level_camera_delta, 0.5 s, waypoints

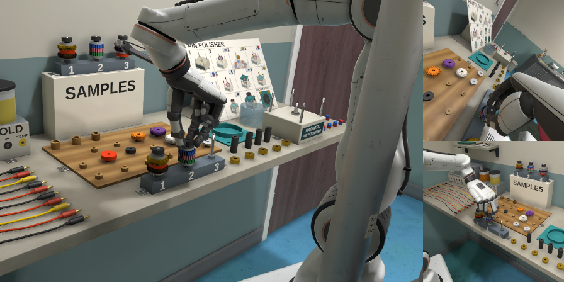R -20 367 948, -1 100 1, 69 0 73, 19, tips 21 45 176, 34 85 178, 8 86 178, -15 60 80, -31 59 72. Base. Camera 463, 4 36 93, 100 -10 0

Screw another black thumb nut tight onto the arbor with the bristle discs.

R499500501499627499486t503517495i498492497m500490496r500500500l501499501 B500500500
